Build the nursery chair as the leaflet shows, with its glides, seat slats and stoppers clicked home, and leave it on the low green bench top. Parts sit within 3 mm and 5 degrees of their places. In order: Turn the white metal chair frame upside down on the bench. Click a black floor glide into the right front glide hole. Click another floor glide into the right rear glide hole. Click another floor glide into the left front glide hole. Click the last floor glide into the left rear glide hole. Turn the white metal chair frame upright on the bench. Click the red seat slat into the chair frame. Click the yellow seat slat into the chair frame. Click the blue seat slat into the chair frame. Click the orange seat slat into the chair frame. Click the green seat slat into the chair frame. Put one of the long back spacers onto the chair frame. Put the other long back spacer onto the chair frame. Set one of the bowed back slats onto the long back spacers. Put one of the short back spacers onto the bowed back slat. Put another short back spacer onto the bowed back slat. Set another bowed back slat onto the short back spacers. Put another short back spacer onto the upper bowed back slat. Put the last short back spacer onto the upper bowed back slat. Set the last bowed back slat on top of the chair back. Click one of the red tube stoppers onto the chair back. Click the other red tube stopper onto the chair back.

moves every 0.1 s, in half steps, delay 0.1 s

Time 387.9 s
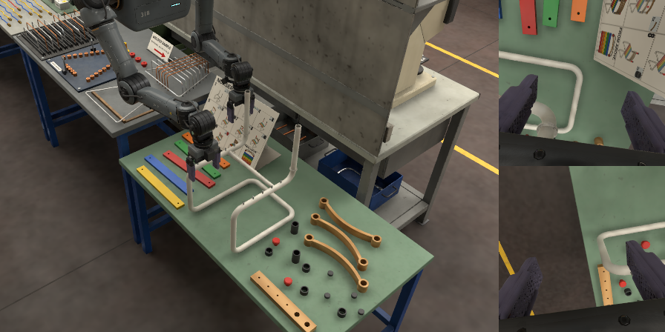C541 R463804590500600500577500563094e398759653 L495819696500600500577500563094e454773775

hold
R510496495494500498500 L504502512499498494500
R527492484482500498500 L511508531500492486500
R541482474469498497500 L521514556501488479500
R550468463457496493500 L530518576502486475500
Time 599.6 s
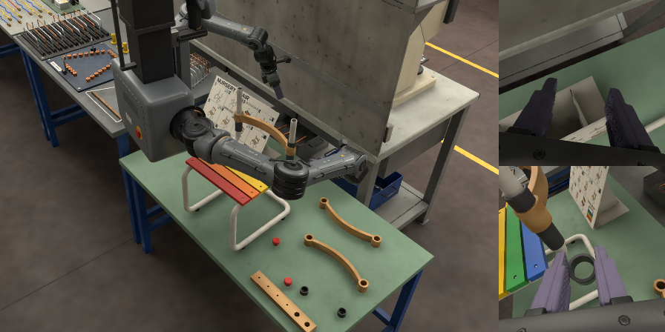C541 R563804618450544575586519547029e530750526 L539819740537593503513499401055e443735752

R483402567507494507500
R477404566507492504500
R471404564507492504500
R463406564505494503500e505482515
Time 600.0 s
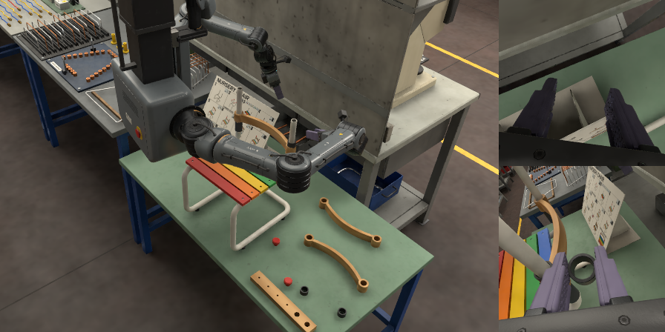C541 R558782633444538573582520553029e533746530 L539819740537593503513499401055e443735752

R457412563504494500500
R448416562504492498500
R439422561502492497500
R429432559502492494500
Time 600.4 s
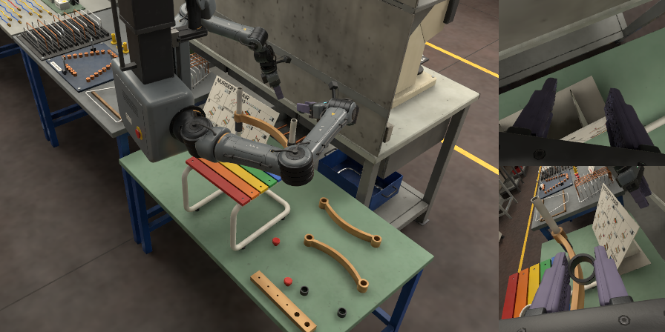C541 R546764647440538571580518558029e534743534 L539819740537593503513499401055e443735752

R418446557499490490500
R409462556497490486500
R402480553495490482500
R398502548492490478500
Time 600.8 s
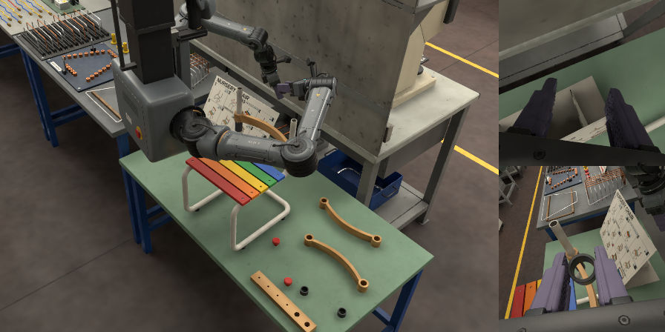C541 R526755659439546565576511564029e537739540 L539819740537593503513499401055e443735752

R400520545490492475500e510464540
R406534542488492474500
R418540535489494476500
R438536527490496482500
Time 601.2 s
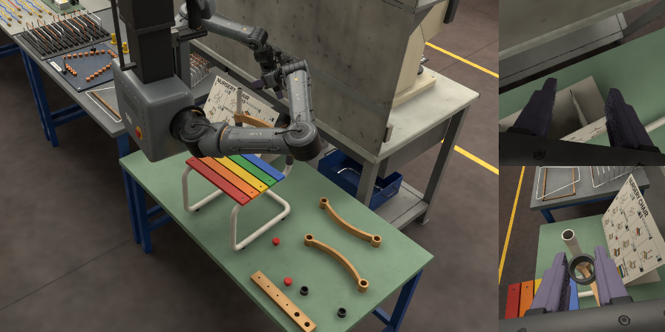C541 R506762669446562557574502568029e540731551 L539819740537593503513499401055e443735752

R459526516493496486500
R478516508
hold
hold
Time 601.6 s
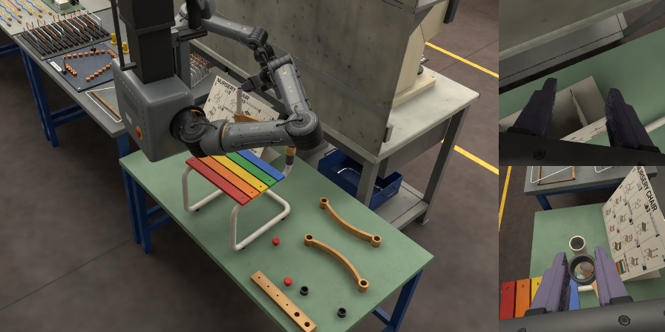C541 R500766671449567554573500569029e541729556 L539819740537593503513499401055e443735752

hold
R484502514
R468504527
R461504532
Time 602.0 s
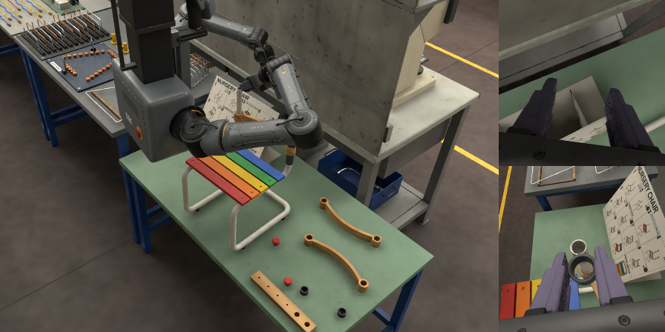C541 R496766674449567554572500569029e541729559 L539819740537593503513499401055e443735752

R467504526
R481508514
R495512504
R500514500
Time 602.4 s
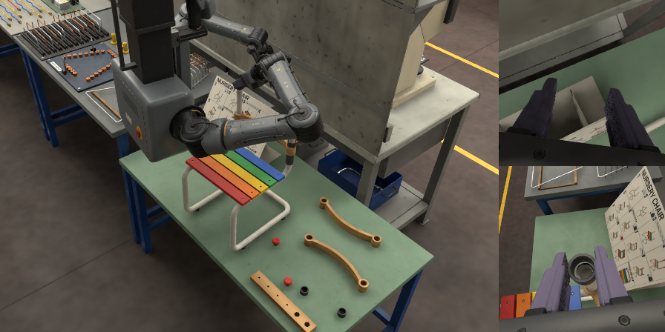C541 R492768678449567554573500569029e542729564 L539819740537593503513499401055e443735752

R500512500
hold
R500502500
hold
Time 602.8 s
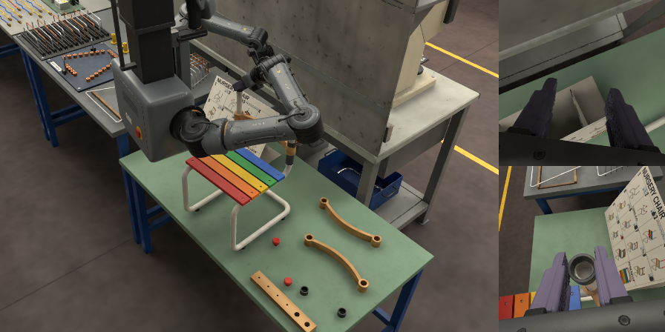C541 R492769678449567554573500569029e542730564 L539819740537593503513499401055e443735752

hold
R500520500
R500540500
R500554500e504518500
R500560500
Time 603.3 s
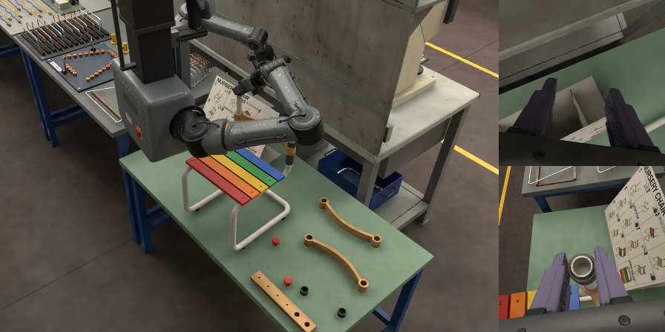C541 R492777678449567554572500569029e543732565 L539819740537593503513499401055e443735752

R502562501
R500560500
R500558500
R500550500
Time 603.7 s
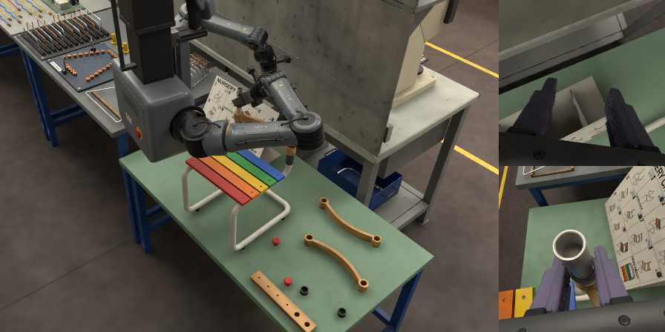C541 R492790678449567554572500569029e545739566 L539819740537593503513499401055e443735752

R501538498
R500524500
R500512500
hold
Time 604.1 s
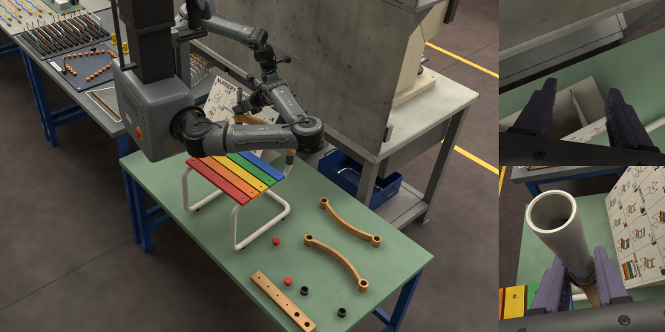C541 R492796678449567554572500569029e545742566 L539819740537593503513499401055e443735752

hold
R501502498500500500516
hold
hold
hold
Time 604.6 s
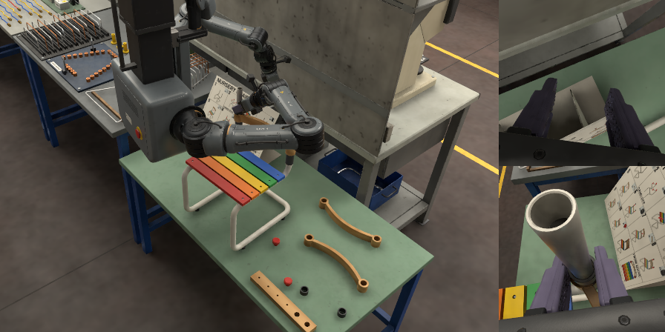C541 R492796678449566554573500569036e545742566 L539819740537593503513499401055e443735752

hold
hold
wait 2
R515490484
R532478466500500500489
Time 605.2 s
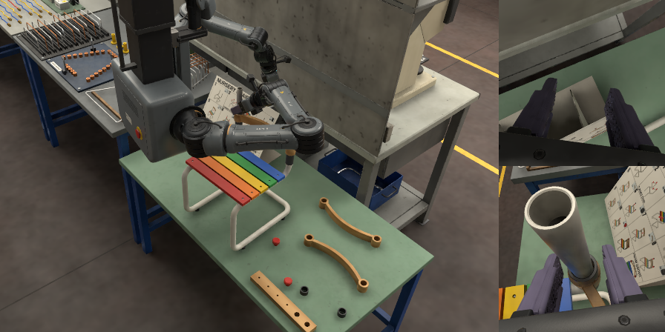C541 R493795676449567554572500569045e545742564 L539819741537593503513499401055e443735752

R546464454502502497500e483482437
R554450449505502492500e477478428
R560432448509504487500e471478419
R561420449514506483500e464480415
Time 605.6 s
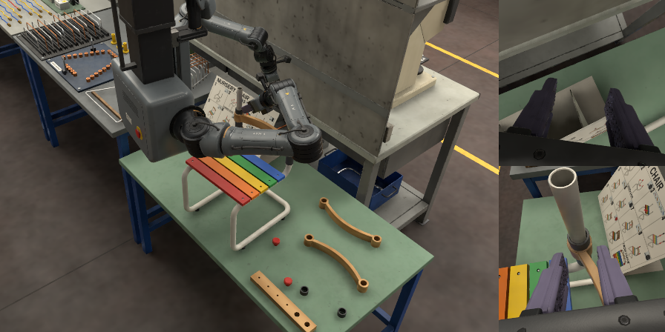C541 R505784666454567558574493567034e540738548 L539819740537593503513499401055e443735752

R565414447516508479500
R567416443513508480500
R570420443513508480500
R576426442513510480500
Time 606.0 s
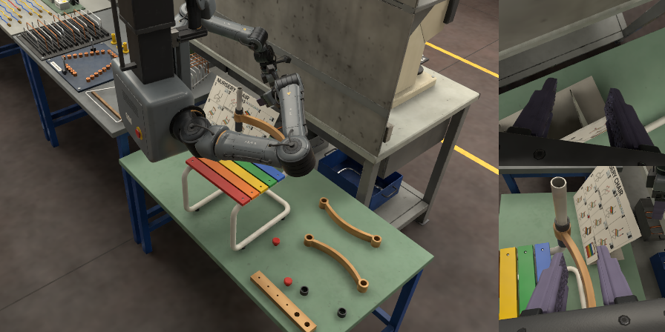C541 R520766653468566568575474560034e531736531 L539819740537593503513499401055e443735752

R582438436510510480500
R586452429507510481500
R589478424504510483500
R590504423499510487500
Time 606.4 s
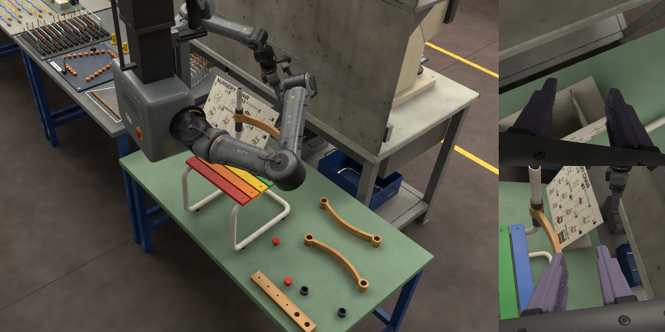C541 R538756637483565574575459553034e523739520 L539819740537593503513499401055e443735752

R585532424495508492500
R578558427493506496500
R568576432491504496500
R560588436488504500500
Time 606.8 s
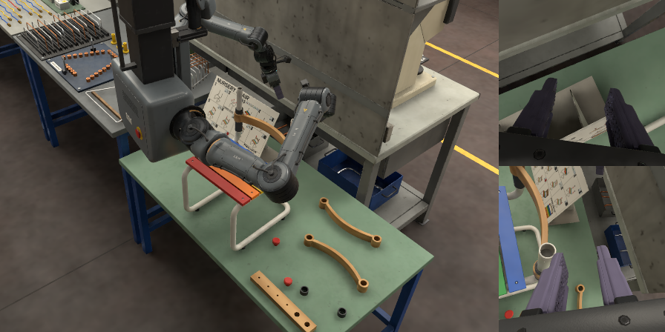C541 R555767621489568572575458551034e519745514 L539819740537593503513499401055e443735752

R554596442487504501500
R549600446486502503500
R544602447486500503500
R541604448486500503500e503506502
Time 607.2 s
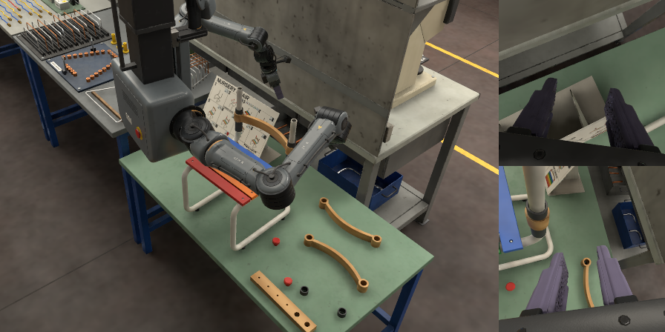C541 R566789609489575565577465554034e519749514 L539819740537593503513499401055e443735752

R537606450486502503500e505502508
R538604453488500504500
R535608453488500504500
R531606456488500504500
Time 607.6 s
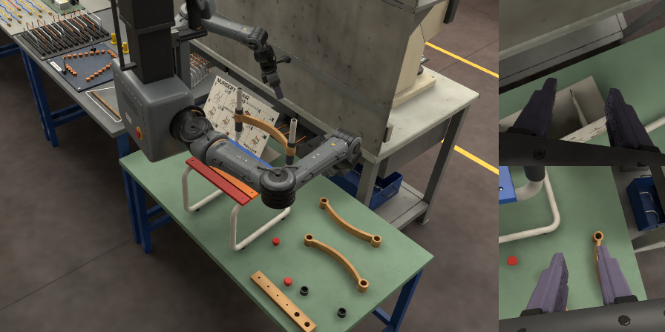C541 R575812598486580558578473557034e521750516 L539819740537593503513499401055e443735752

R525592461488500504500
R522578469489500502500e521488523
R521572471491500503500e523476527
R525582464491500503500e529482540
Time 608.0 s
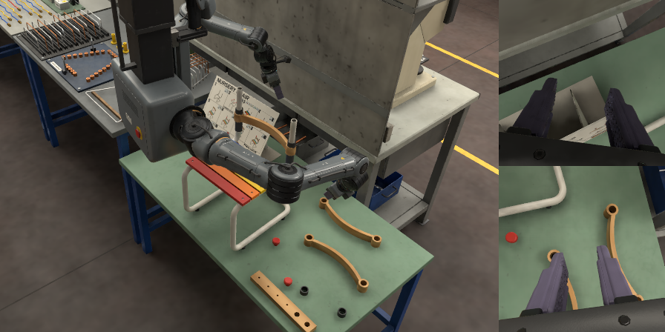C541 R580831590483584552578480559034e527748522 L539819740537593503513499401055e443735752

R527602458488500504500e537496550
R527608458488498504500e541512558
R525612457487498506500
R525612457487500506500
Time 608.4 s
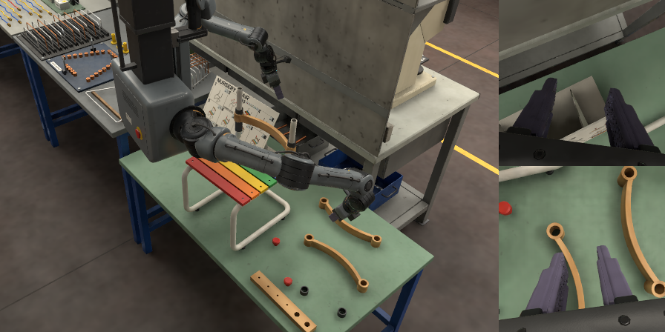C541 R586854581478587543578489561034e536750535 L539819740537593503513499401055e443735752

R524612459488500504500
R523608460488498504500
R522602462488498504500
R516580475491500503500
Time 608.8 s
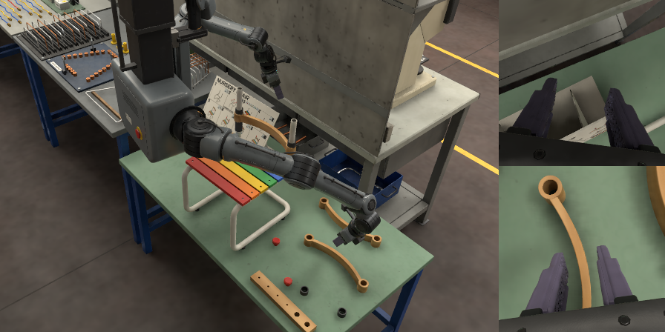C541 R591878572474590535577498563034e542767551 L539819740537593503513499401055e443735752

R507558485
R503532492
hold
hold
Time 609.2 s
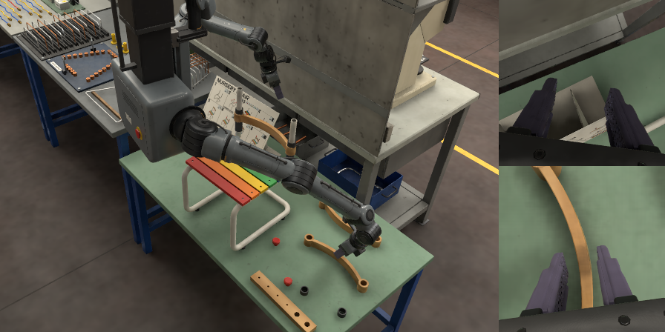C541 R592886570473590533578500563034e541776556 L539819740537593503513499401055e443735752

R502500501
hold
R499504502
R497516501
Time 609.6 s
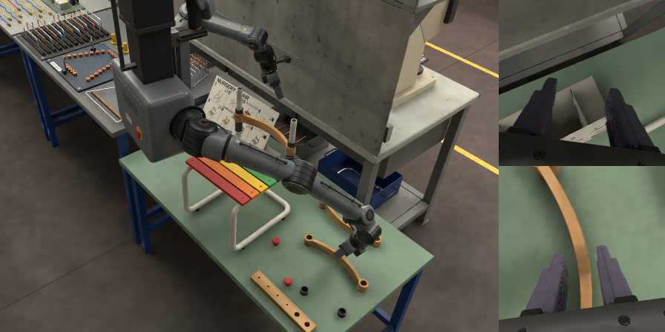C541 R592886570474591533578499563034e541776556 L539819740537593503513499401055e443735752

R497530501499500502500
R497536501
R499534502
R500520500
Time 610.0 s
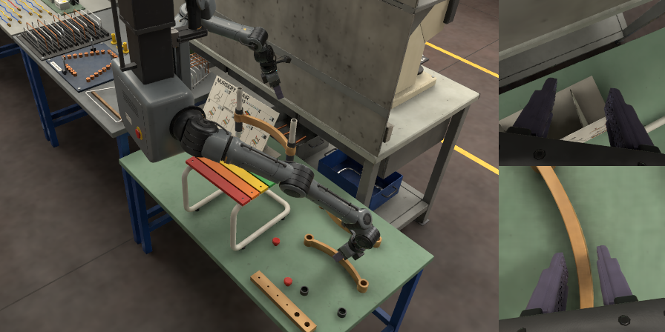C541 R592893570473590533578501563034e539786561 L539819740537593503513499401055e443735752

hold
hold
R501500498500500500466
hold
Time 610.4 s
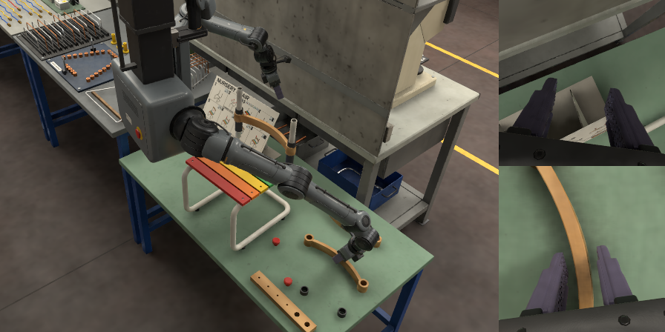C541 R592894570473590533578500563034e539787561 L539819740537593503513499401055e443735752

hold
hold
hold
hold
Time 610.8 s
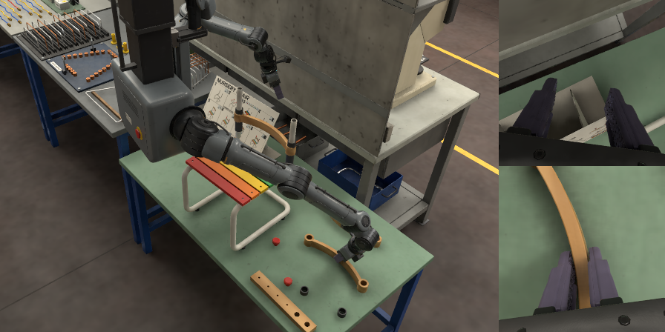C541 R592894570473590533578500563018e539787561 L539819740537593503513499401055e443735752

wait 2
R503476499
R502450504
R502426516500502500500
R497414534502506501500
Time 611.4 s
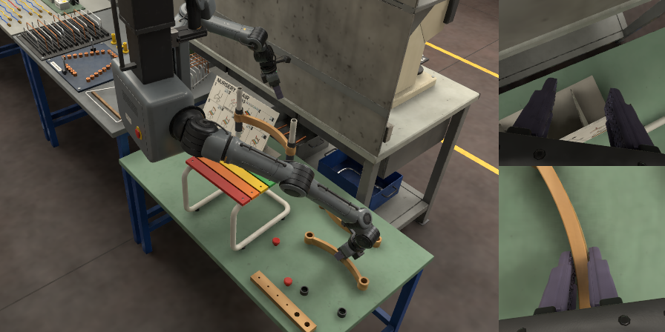C541 R592887571473591533578500563018e542774556 L539819740537593503513499401055e443735752

R494406553503510502500
R493404567505514503500
R494402572507514504500
R494402572507514504500
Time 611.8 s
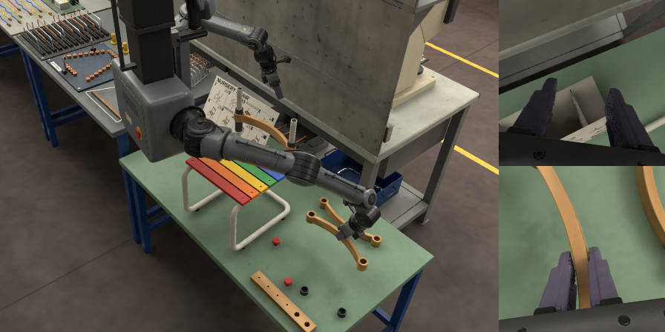C541 R591866583476589538583499556018e541757547 L539819740537593503513499401055e443735752

R492402571505514503500
R491402570506514502500
R490402567508514503500
R489400565507514504500
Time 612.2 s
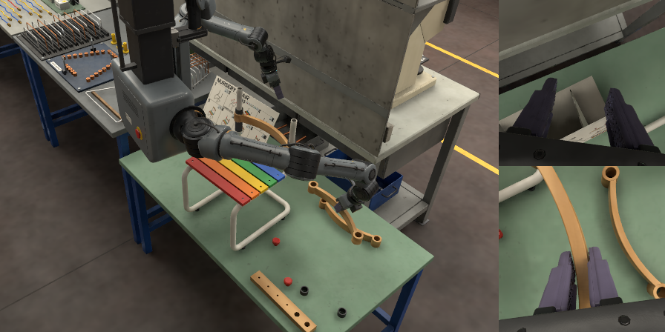C541 R589845598479587544589498546018e538747540 L539819740537593503513499401055e443735752

R488400563505514503500
R487400565506512502500
R483400563506512502500
R481400559505512503500
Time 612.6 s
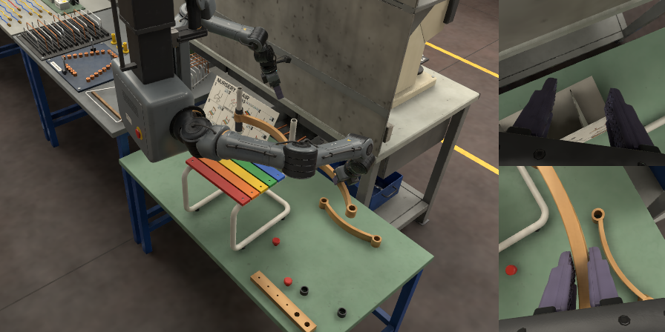C541 R586822612483585550593498536018e536741537 L539819740537593503513499401055e443735752

R479398558505510503500
R478400557503510502500
R474400555503510502500
R469398552504508500500
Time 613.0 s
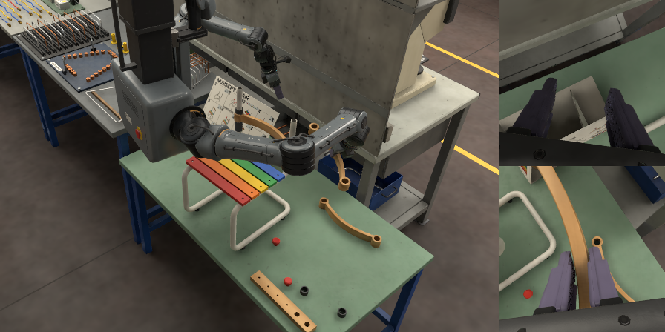C541 R581800625486583554596498528018e534735536 L539819740537593503513499401055e443735752

R464398548504506500500
R458402547
R450404544
R441408540e492460512
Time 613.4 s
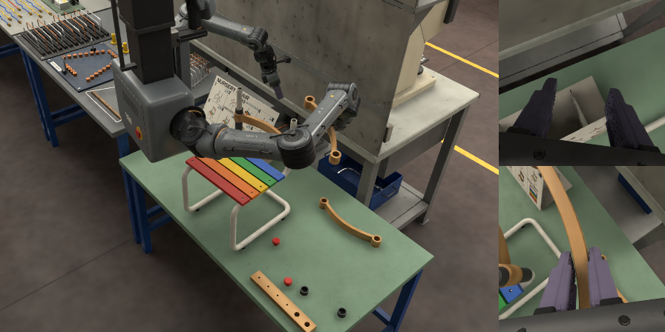C541 R573778636488582556597498524018e533728538 L539819740537593503513499401055e443735752

R428416534500494500500e489458510
R415426529498486499500
R401444524494480498500
R393464522489474498500
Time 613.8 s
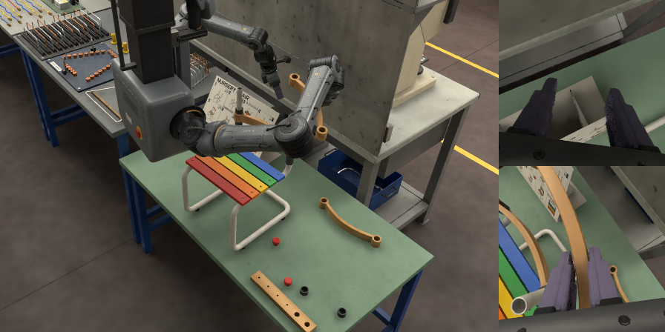C541 R555760643485583554595497530018e531720540 L539819740537593503513499401055e443735752

R387488520489466498500
R385506519488462497500
R390522520488462497500
R403528518489464495500e504478538
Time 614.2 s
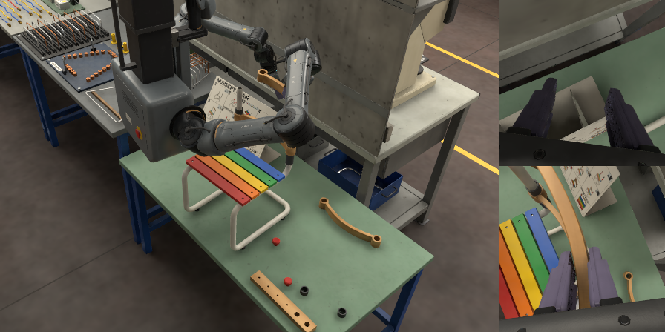C541 R531759647476588541584498553018e531715547 L539819740537593503513499401055e443735752

R426526515492470497500e502482534
R450520511494480498500
R475512505497490501500
R493502503499496502500
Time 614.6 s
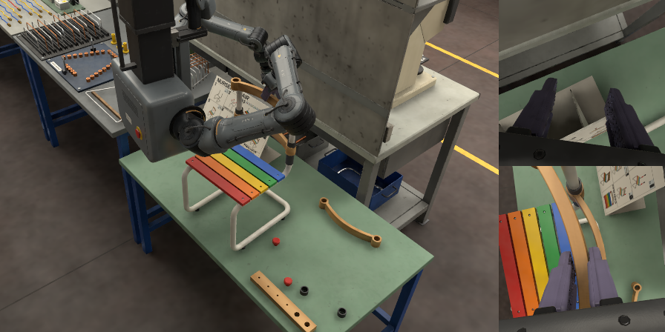C541 R516764650471591531573500569018e532712553 L539819740537593503513499401055e443735752

hold
hold
R513502513
R526506526
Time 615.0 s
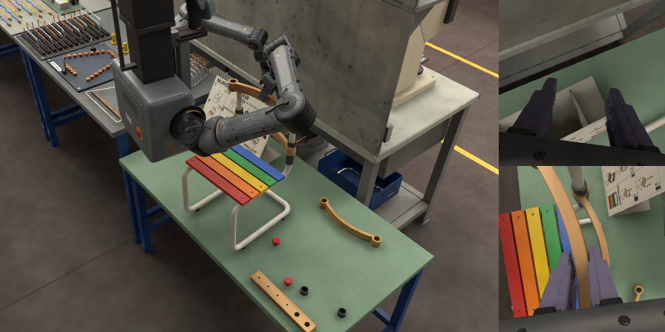C541 R516764651470591530572501569018e532712554 L539819740537593503513499401055e443735752

R531506529502500501500
R527506525
R515508514
R504510505
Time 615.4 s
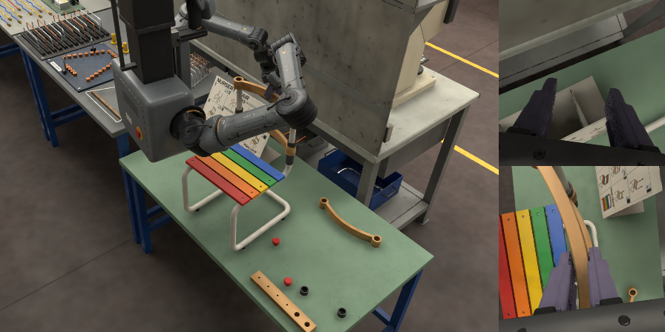C541 R522766657470590531572501569018e534712559 L539819740537593503513499401055e443735752

R500512500
R500512500
R500508500
hold
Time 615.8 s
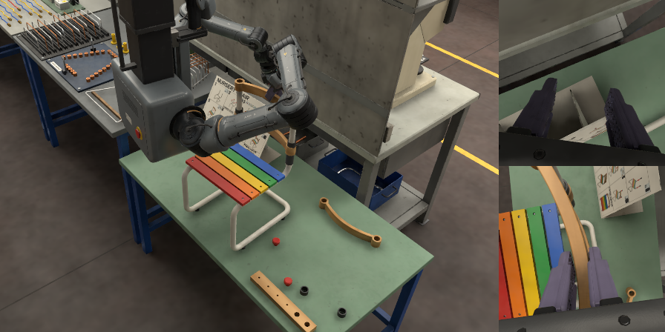C541 R522768657470590531572500569018e534713559 L539819740537593503513499401055e443735752

hold
hold
R500520500
R500544500
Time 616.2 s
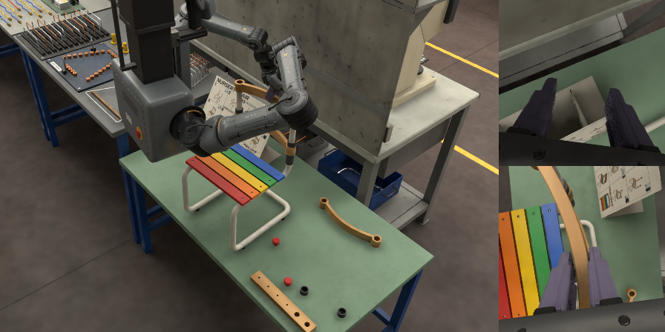C541 R522770657470590531572500569018e535714559 L539819740537593503513499401055e443735752

R500558500
R500562500
R501560498e511522498
R502556501e509518501
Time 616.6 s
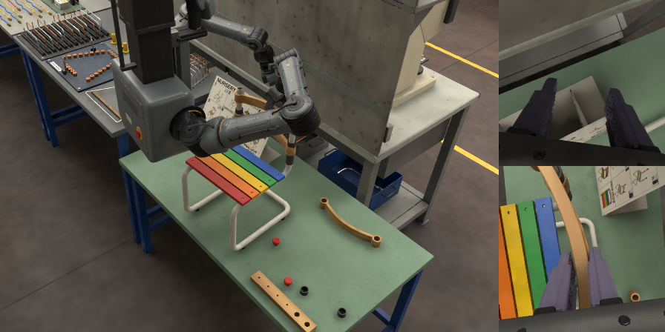C541 R522782657470590531572501569018e537718559 L539819740537593503513499401055e443735752

R502542501
R500526500
R500512500
hold
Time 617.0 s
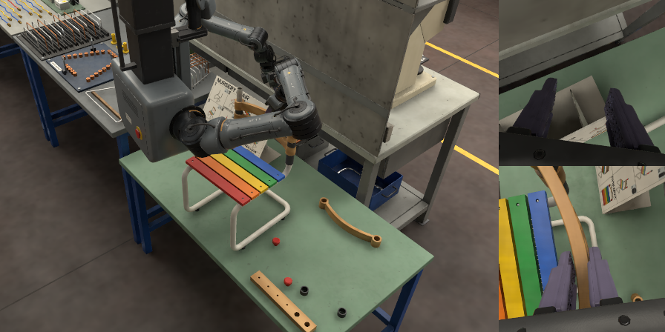C541 R522790657470590531572500569018e539722559 L539819740537593503513499401055e443735752

hold
R500500500500500500514
R500500500500500500511
hold
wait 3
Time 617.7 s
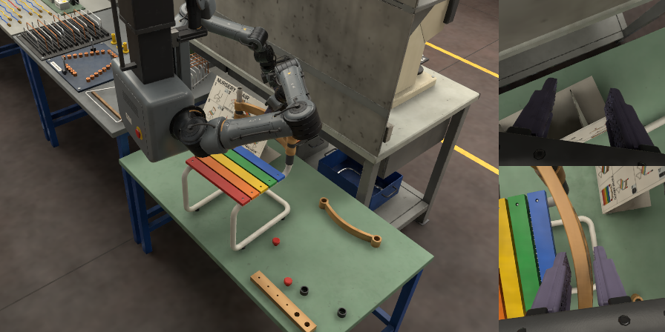C541 R522790657470590531572500569029e539722559 L539819740537593503513499401055e443735752

hold
hold
R502476501
R505450503500500500518
R525440513502502501500
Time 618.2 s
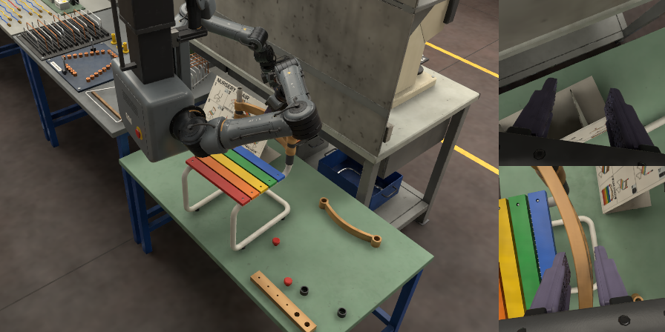C541 R522787657470590531572500569029e538720559 L539819740537593503513499401055e443735752

R548440529505504503500
R573448542506504506500
R592462550506506509500
R603476547509508508500e501488553
